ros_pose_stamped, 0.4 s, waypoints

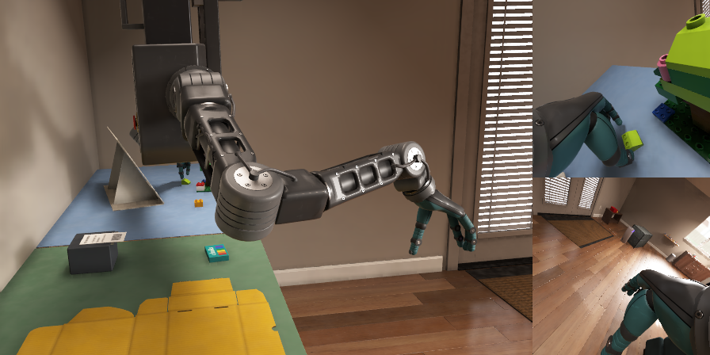R 506 -406 927, 0 0 -100, 100 0 0, 96, tips 15 -12 123, 21 106 124, 4 106 125, -13 107 122. L 100 932 826, 0 1 -100, -45 -89 -2, 32, tips 15 -15 124, 15 -79 125, 7 -44 74, -10 -40 66. Base. Camera -94 -1312 1334, 24 94 -23, 97 -25 -3
right_pose: {position: {x: 0.5062, y: -0.4063, z: 0.9265}, orientation: {x: 0.707, y: 0.707, z: 0.000, w: 0.000}}
right_gripper: {position: 0.0960}
right_thumb: {thumb_x: 0.0150, thumb_y: -0.0121, thumb_z: 0.1231}
right_index: {index_x: 0.0211, index_y: 0.1057, index_z: 0.1242}
right_middle: {middle_x: 0.0040, middle_y: 0.1063, middle_z: 0.1253}
right_ring: {ring_x: -0.0125, ring_y: 0.1067, ring_z: 0.1216}
left_pose: {position: {x: 0.0999, y: 0.9321, z: 0.8257}, orientation: {x: -0.972, y: 0.234, z: -0.001, w: 0.008}}
left_gripper: {position: 0.0317}
left_thumb: {thumb_x: 0.0147, thumb_y: -0.0147, thumb_z: 0.1238}
left_index: {index_x: 0.0148, index_y: -0.0789, index_z: 0.1252}
left_middle: {middle_x: 0.0066, middle_y: -0.0440, middle_z: 0.0742}
left_ring: {ring_x: -0.0102, ring_y: -0.0403, ring_z: 0.0661}
base: {forward: 0.0000, left: 0.0000, turn_left: 0.000}

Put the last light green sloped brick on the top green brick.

right_pose: {position: {x: 0.5060, y: -0.4064, z: 0.9265}, orientation: {x: 0.707, y: 0.707, z: 0.000, w: 0.000}}
right_thumb: {thumb_x: 0.0149, thumb_y: -0.0120, thumb_z: 0.1231}
left_pose: {position: {x: 0.1009, y: 0.9323, z: 0.8041}, orientation: {x: -0.973, y: 0.233, z: 0.000, w: 0.009}}
left_gripper: {position: 0.0232}
left_thumb: {thumb_x: 0.0147, thumb_y: -0.0197, thumb_z: 0.1238}
left_index: {index_x: 0.0148, index_y: -0.0715, index_z: 0.1253}
left_middle: {middle_x: 0.0066, middle_y: -0.0440, middle_z: 0.0743}
left_ring: {ring_x: -0.0104, ring_y: -0.0402, ring_z: 0.0655}
base: {forward: 0.0000, left: 0.0002, turn_left: 0.000}
